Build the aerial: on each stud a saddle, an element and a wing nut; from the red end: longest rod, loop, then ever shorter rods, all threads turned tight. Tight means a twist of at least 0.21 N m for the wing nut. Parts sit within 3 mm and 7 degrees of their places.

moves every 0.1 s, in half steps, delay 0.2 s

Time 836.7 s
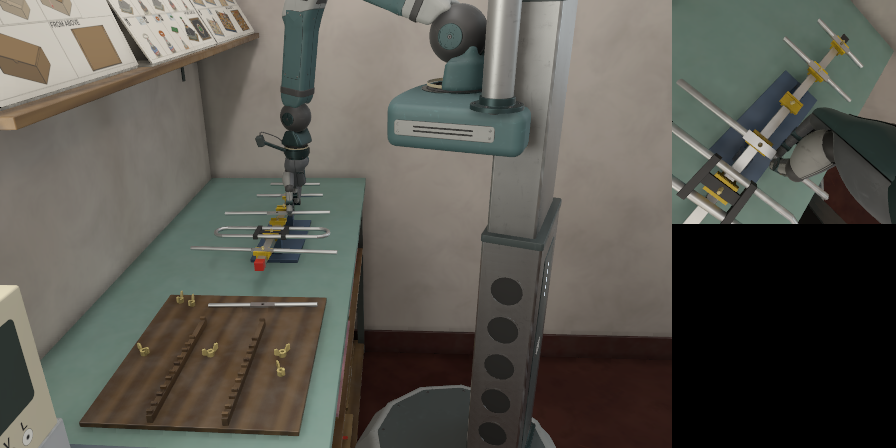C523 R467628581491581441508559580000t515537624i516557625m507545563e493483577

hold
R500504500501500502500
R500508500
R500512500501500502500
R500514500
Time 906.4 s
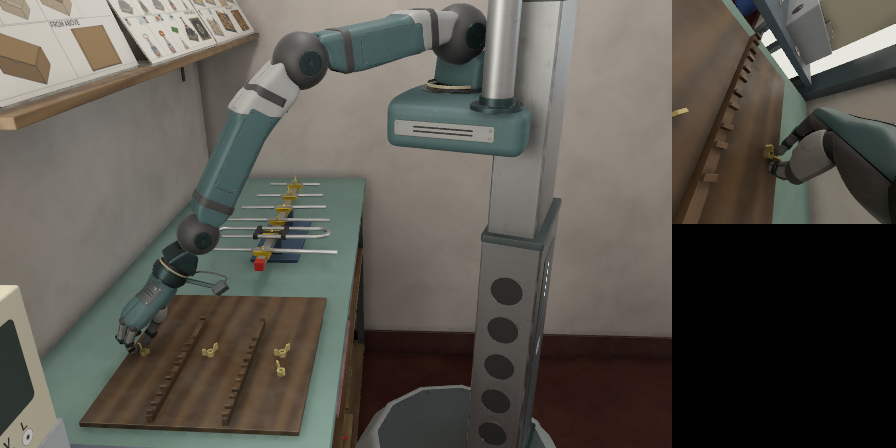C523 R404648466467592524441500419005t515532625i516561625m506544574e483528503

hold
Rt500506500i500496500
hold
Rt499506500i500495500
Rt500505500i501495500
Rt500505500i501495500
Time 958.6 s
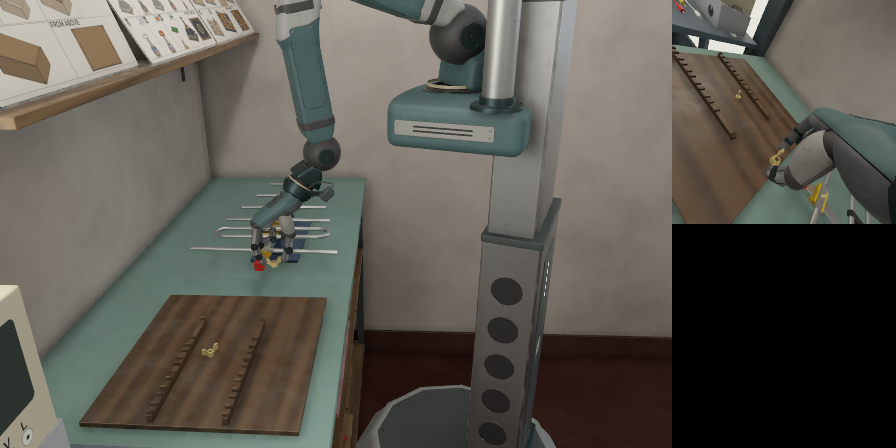C523 R463624514501600494401500486016t515526624i515568625m507545563e484484526

R479496641500540500500
R479498641502538501500
R481502630502532501500
R485506608502526499500
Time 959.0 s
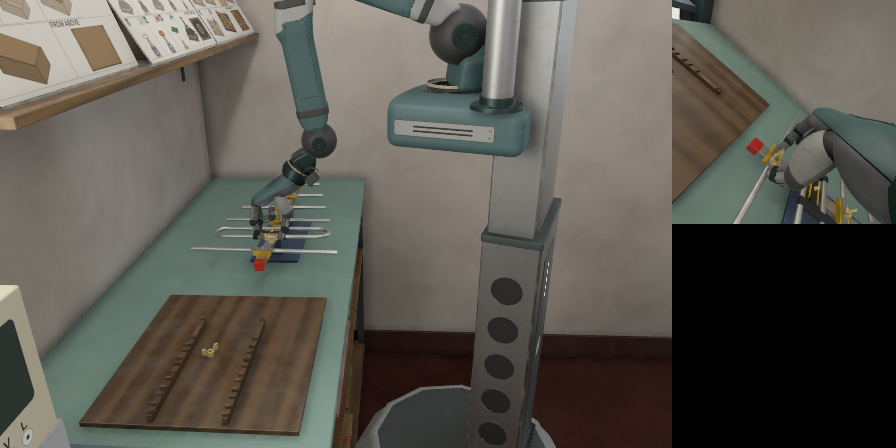C523 R459624540499600494401500513016t515526624i515568625m507545563e484483546

R490508576502518499500
R496510545500510500500
R498510521
R500506508500502500500
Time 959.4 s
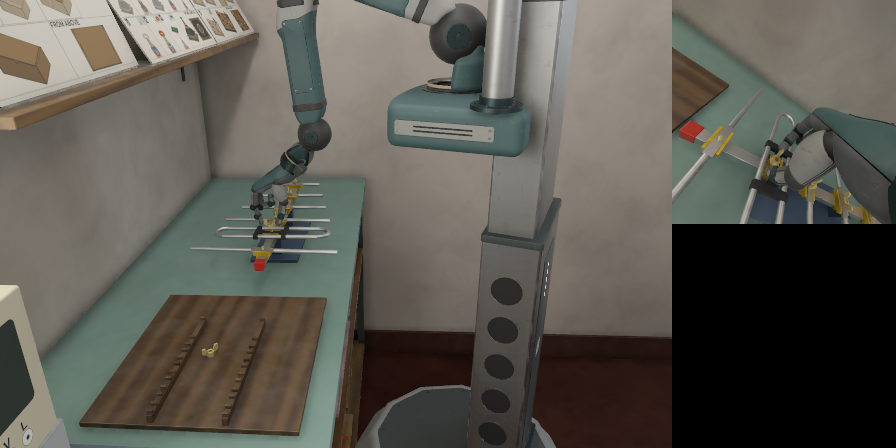C523 R456625559498600495404500529016t515526624i515568625m507545563e485485557

R501502504
hold
hold
R502502501506494500500
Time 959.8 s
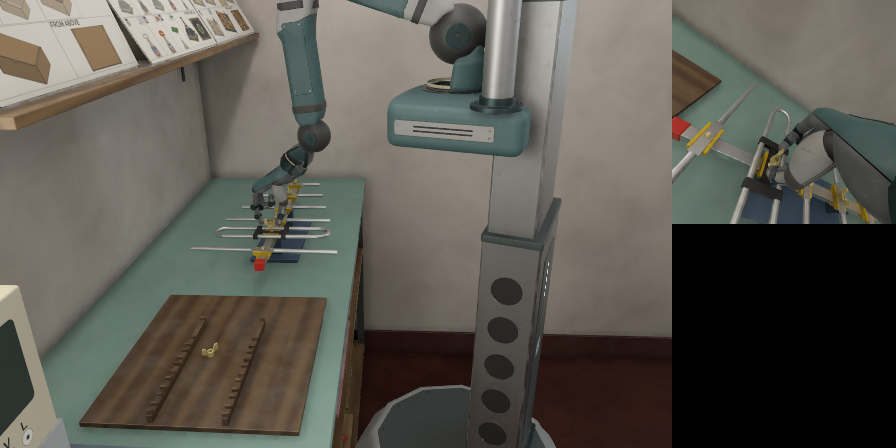C523 R456626560498600495405500531016t515526624i515568625m507545563e485485558

R502506499508488500500
R500508500
R498506501502496499500
R499504498
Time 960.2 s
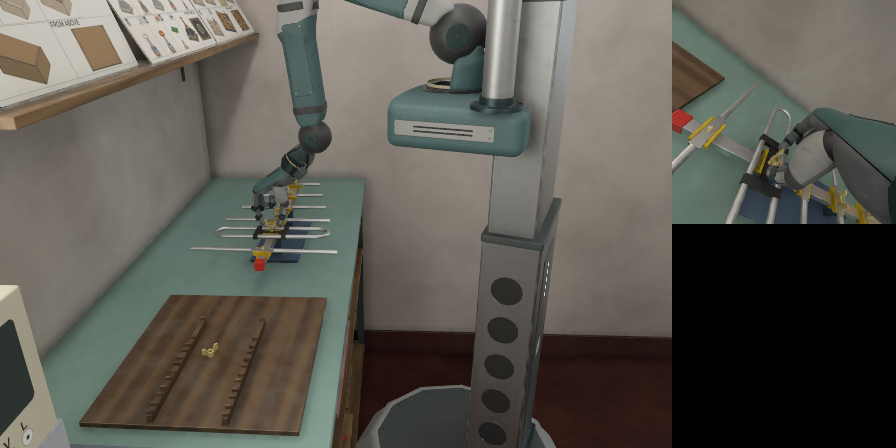C523 R456627561499600498403499526016t515526624i515568625m507545563e484486558

hold
R501500498
R504500501
R503500503
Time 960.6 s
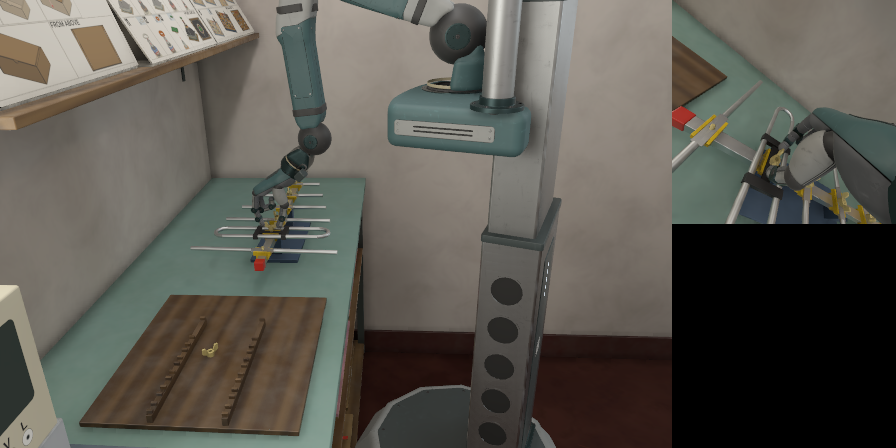C523 R456627560499600499403499525016t515526624i515568625m507545563e484487558

R500500506
R497500503500500500500
R498500499
R499502498
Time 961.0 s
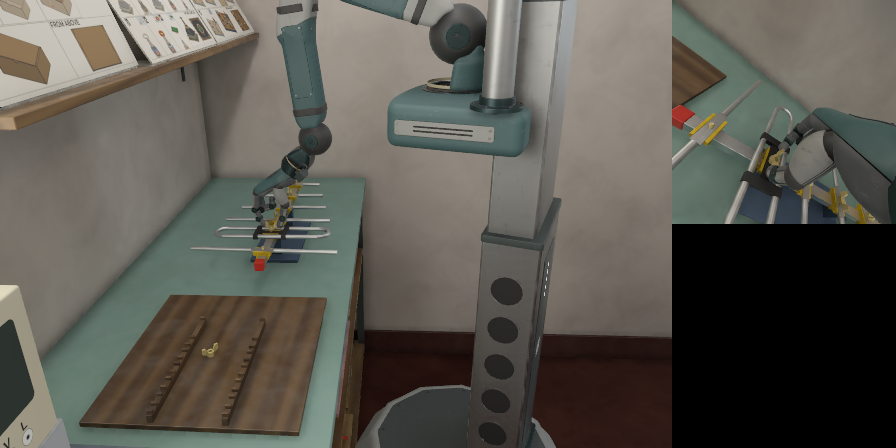C523 R456627561499600499403499525016t515526624i515568625m507545563e484487558

R502502499
hold
hold
R498500501
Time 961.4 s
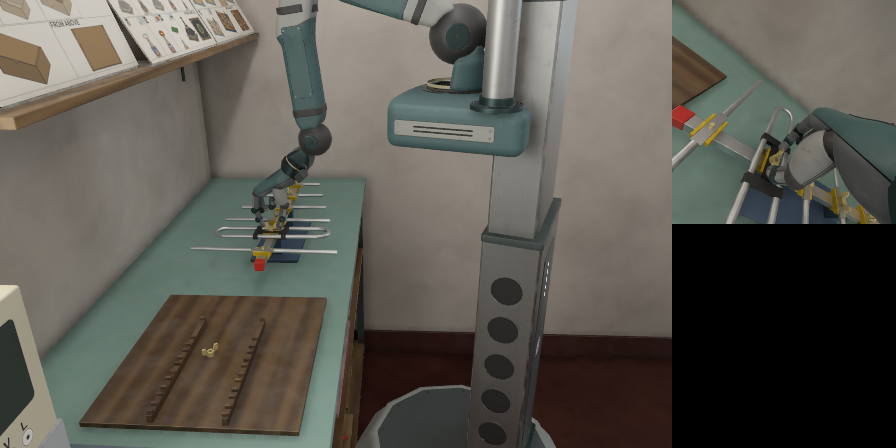C523 R457628561499600499403499525016t515526624i515568625m507545563e484487558

R496500501
R498500499
hold
R502500499
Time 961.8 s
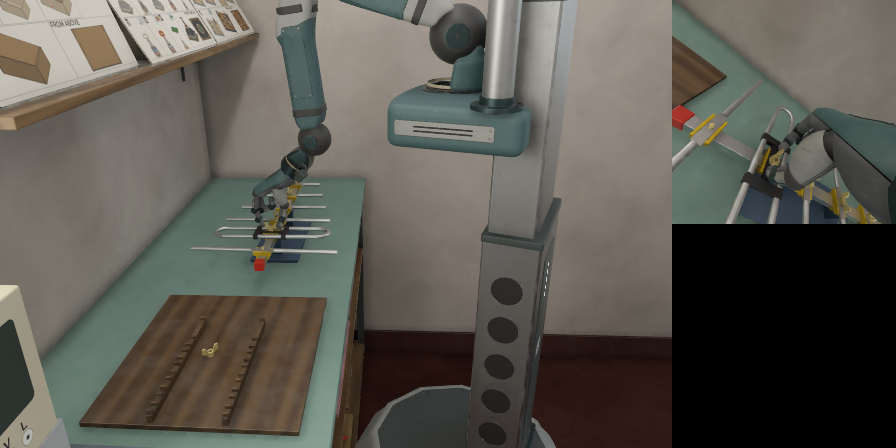C523 R456628561499600499403499525016t516526624i515568625m507545563e484487558

R504500501
R503500503
R499500504
hold
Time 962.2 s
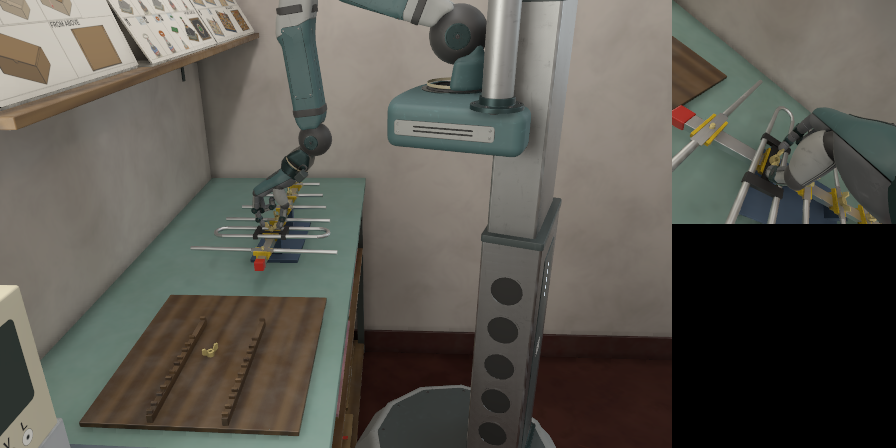C523 R457628561499600499403499525016t516526624i515568625m507545563e484487558

R498500501
R499502498
hold
R499502498
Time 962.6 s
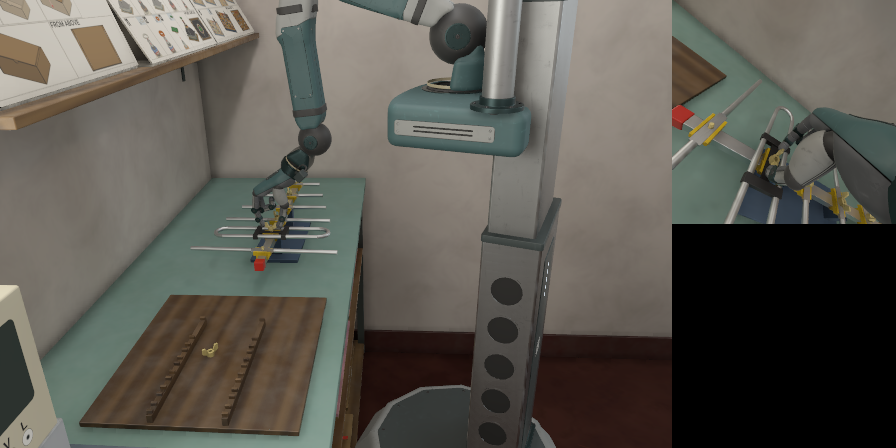C523 R456628561499600499403499525016t516526624i515568625m507545563e484487558

R497500497
hold
hold
hold
Rt501505499i500496499
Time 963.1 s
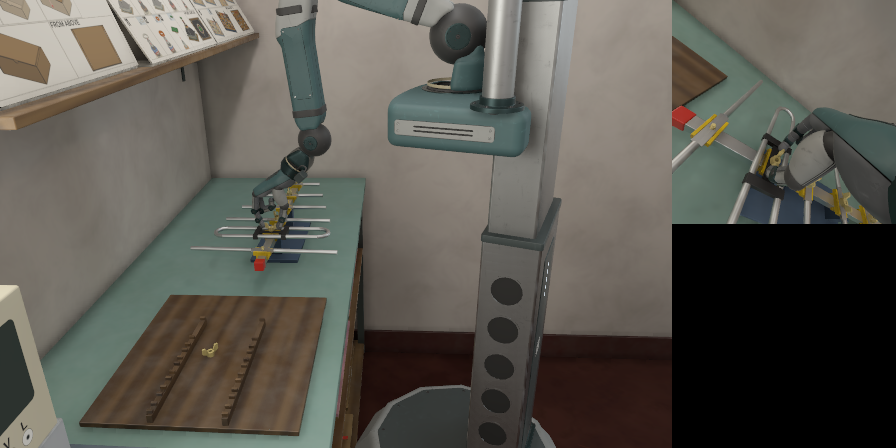C523 R456628560499600498403499525017t515525624i515568625m507545563e484488558

Rt500501500i500501500
Rt500498500i500502500
Rt500496500i500504500
Ri500504500
hold
Rt500498500i500502500m500499504
Rm500498507
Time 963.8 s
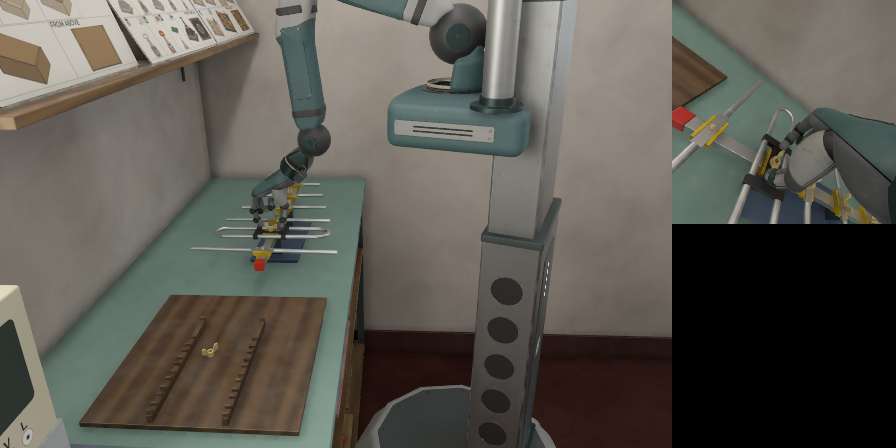C523 R456628560499600498403499525023t515521624i515573625m507545563e484488558

R502500493506488492500i500501500m500498507
R507496481514468475500t500499500m500500506
R513494480515462473500i500501500m500501504
R518494491m500501503
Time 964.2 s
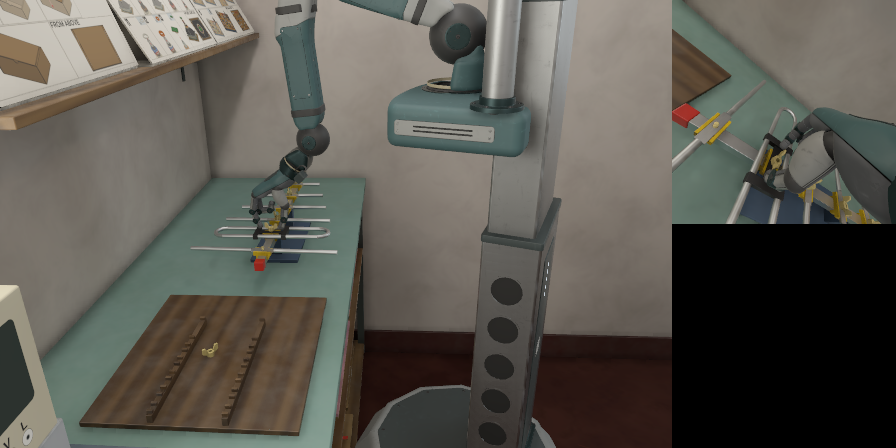C523 R457628559506600503401505515024t515520624i515574625m507543571e484486556

R516498504503496495500
R505500517499504498500
R498500523500506500500
R503500526500508500500
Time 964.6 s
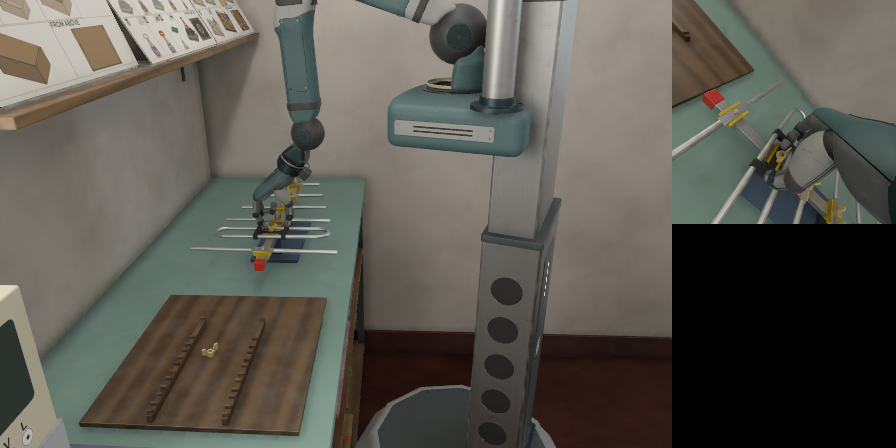C523 R460627560513599508401512508025t515519624i515574625m507544574e485483556

R513500525500508500500
R524500520500506500500
R528500511500504500500
R529500500i500498500
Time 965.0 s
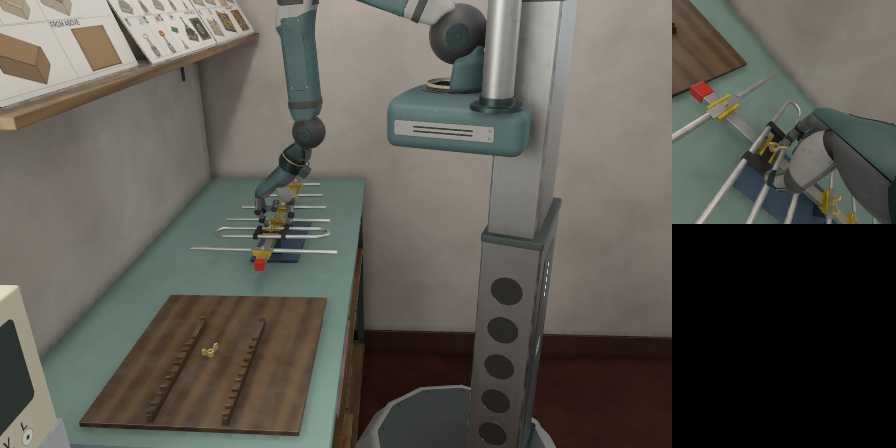C523 R462627563513599507401512512026t515519624i515577625m507544574e486483559

R528500490i500497500
R524502483500496500500i500495500
R516502477500494500500
R504500472500492500500i501494500
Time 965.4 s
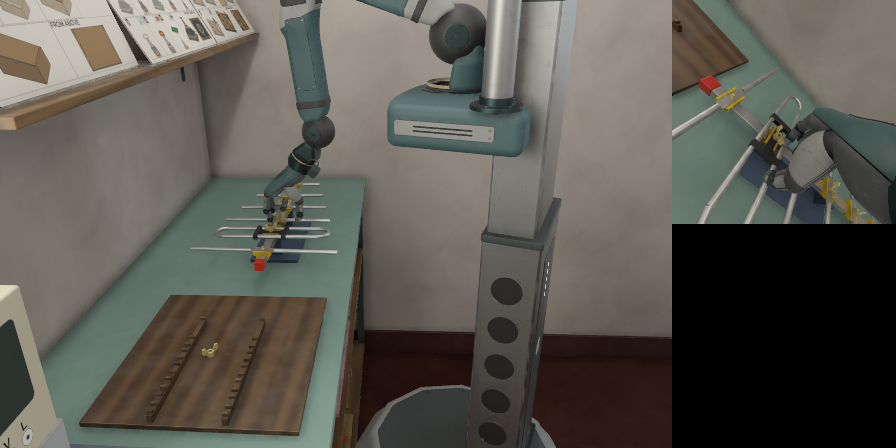C523 R467627562512599507401512512027t515519624i514578625m507544574e486483559

R492500473499492498500
R483500476499492498500
R474502482500494500500
R468502490
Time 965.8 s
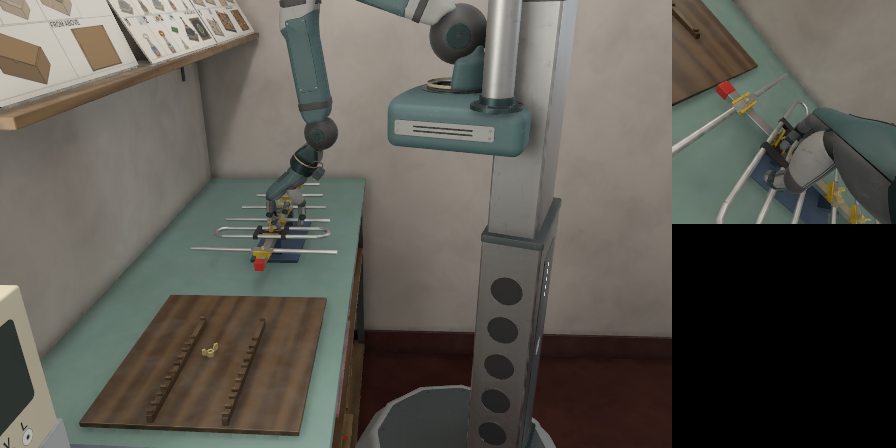C523 R466627557513599508401512506023t515519624i515570625m507544574e485483556

R469500500i501503500
R472500510500502500500i501505501
R479500521500504500500i500506501
R489500526500506500500i499507501
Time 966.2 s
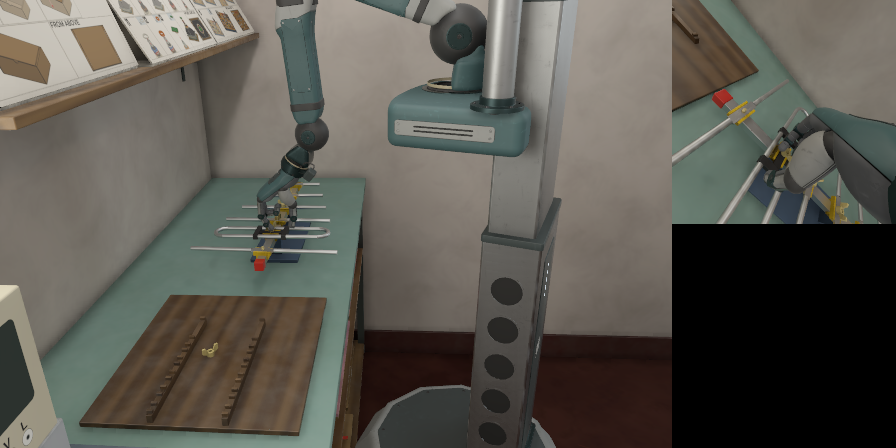C523 R461627557512599508401512506022t515519624i516569625m507544574e485483555

R499500527500506500500i499506500
R510500526500508500500i499506500
R519500524500508500500
R526500518500506500500i498501500
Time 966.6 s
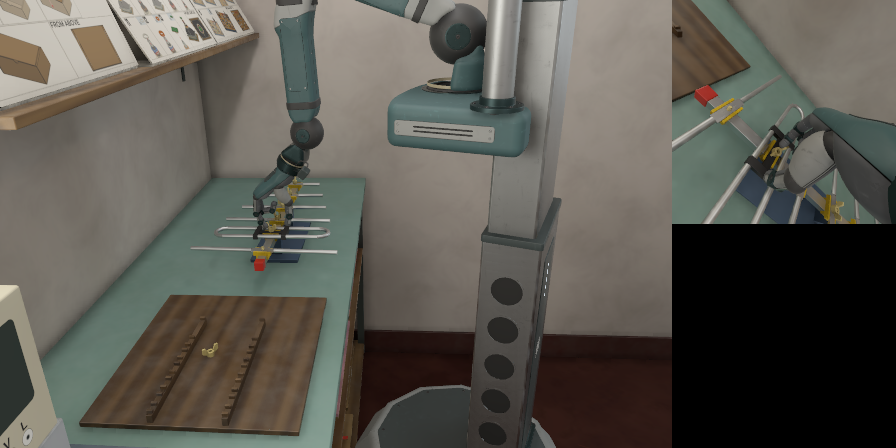C523 R460627562513599507401512511027t515519624i516578626m507544574e486484558

R529500506i498498500
R530500496i499496499
R526502489500498500500i500494499
R519502480500496500500i500493499
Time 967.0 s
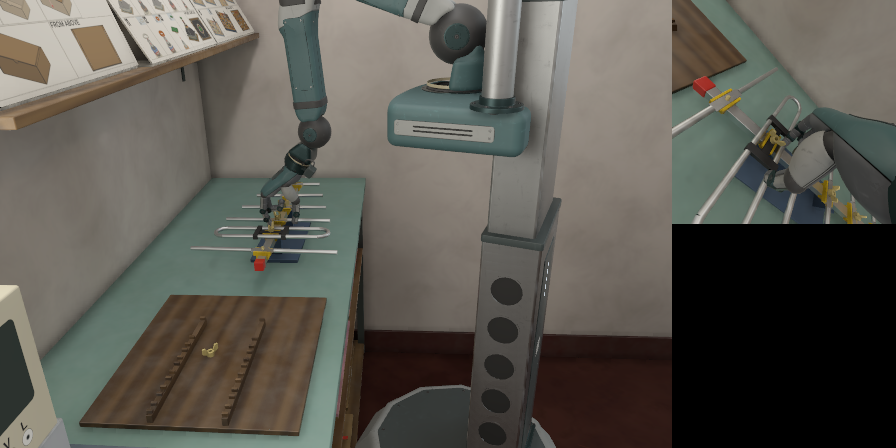C523 R466627563513599507401512513028t515519624i514580625m507544574e486483560

R511500474500492500500i501493500
R501500473500492500500i501493500
R490500474500492500500i502493500
R479500477499492498500
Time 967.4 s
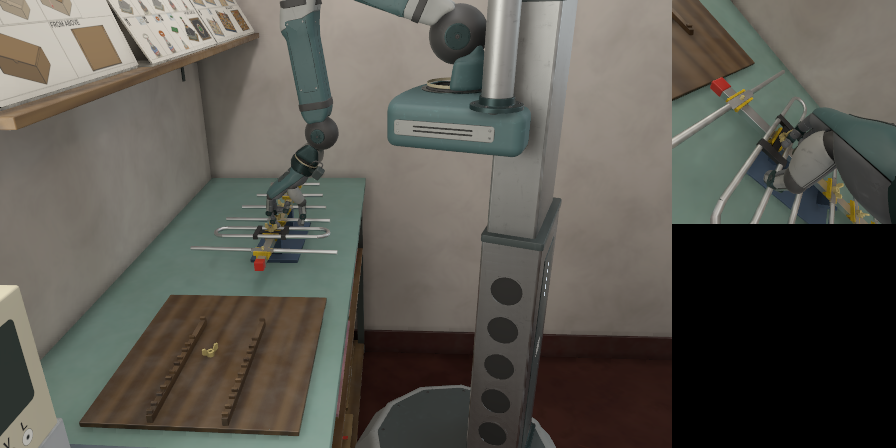C523 R467627559512599507401511509025t515519624i514575625m507544574e485484557

R471500485i502499500
R467502495i501502500
R470502504i500504501
R475500515500502500500i500506501
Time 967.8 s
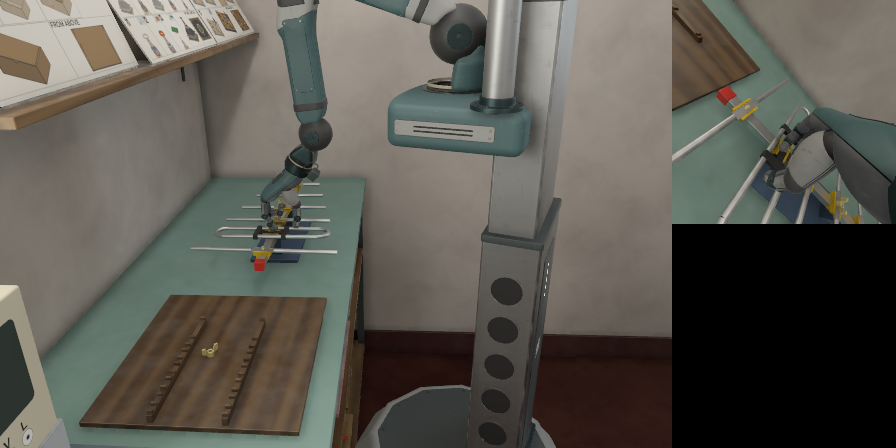C523 R462628556513599508401512506022t515519624i516568624m507544574e485484555

R483500521500506500500i500507501
R491500527501508502500i499507501
R504500528501508502500i499507500
R514500527500508500500
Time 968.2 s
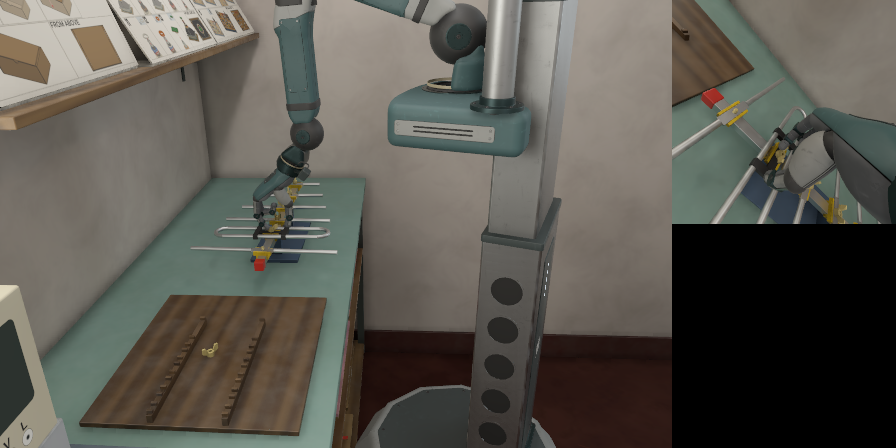C523 R459628560513599507401512508024t515519624i517573626m507544574e485484557

R522500519i498502500
R528500511500504500500
R524500504i499497500
Ri500495500
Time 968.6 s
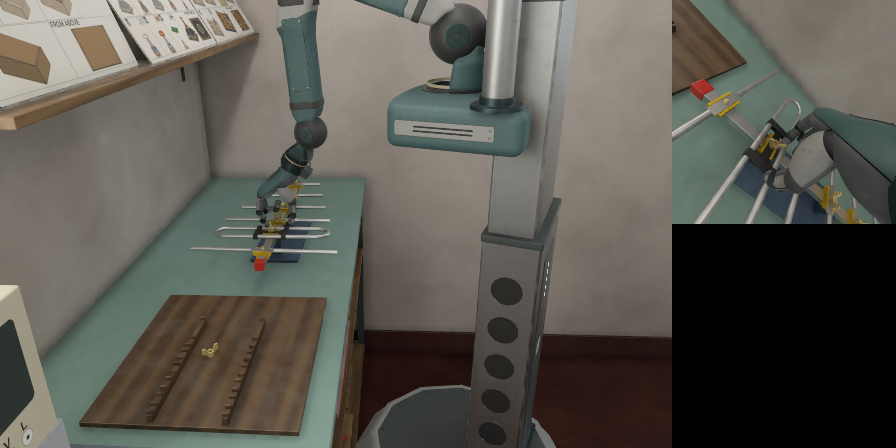C523 R463628563513599507401512512028t515519624i515581626m507544574e486484560

Ri500493499
Ri500493499
R502500501i500493499
Ri501493500
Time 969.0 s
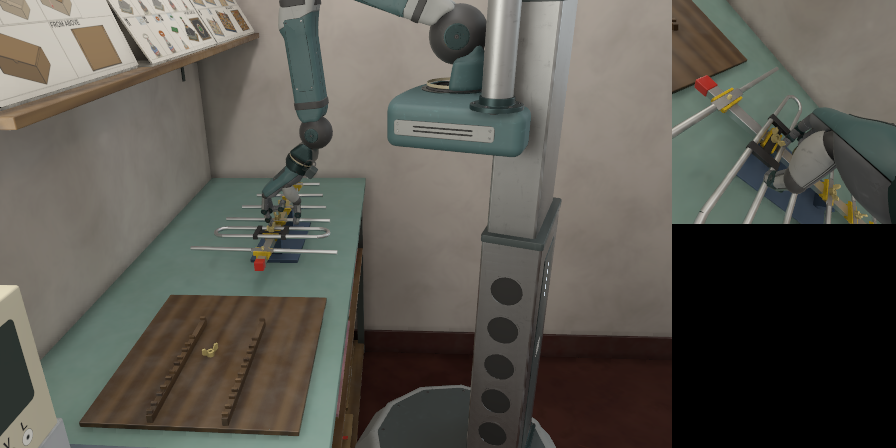C523 R464628563513599507402512513027t515519624i514578625m507544574e486484560

hold
Ri501494500
hold
hold
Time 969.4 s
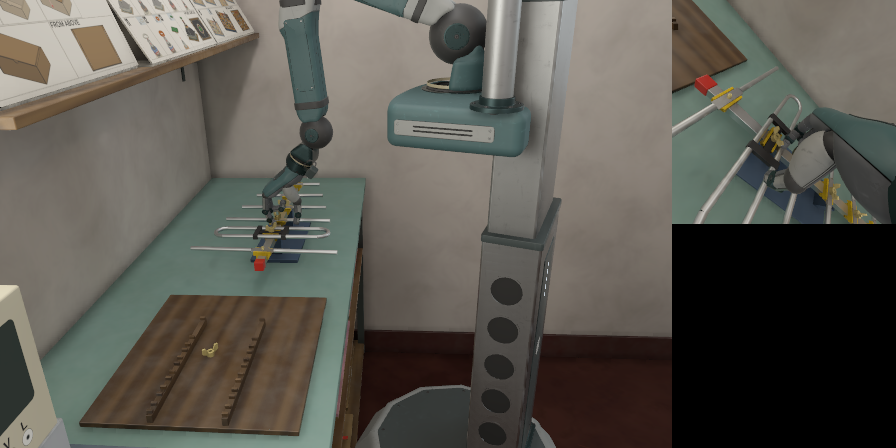C523 R465628563513599507402512513025t515519624i515574626m507544574e486484560

Ri501497499
hold
R504500499
R512500492
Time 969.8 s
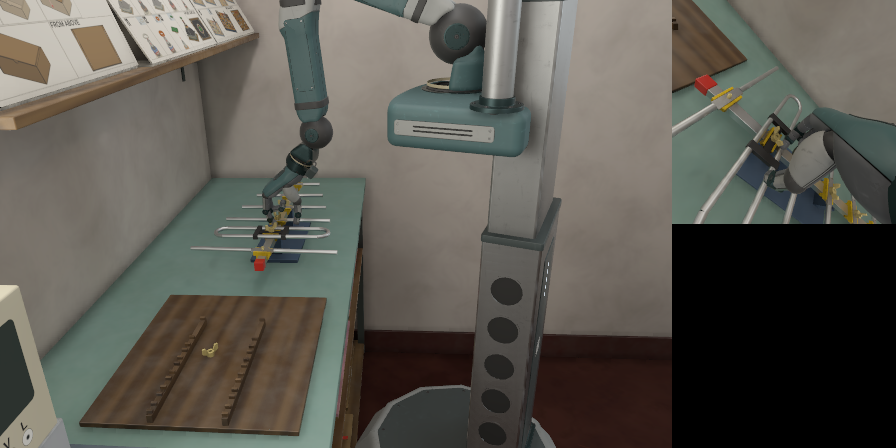C523 R465628563513599507402512513025t515519624i515574625m507544574e486484560

R519500486500498500500
R517500481500494500500i501497500
R510500476500492500500i501498500
R499500473500492500500
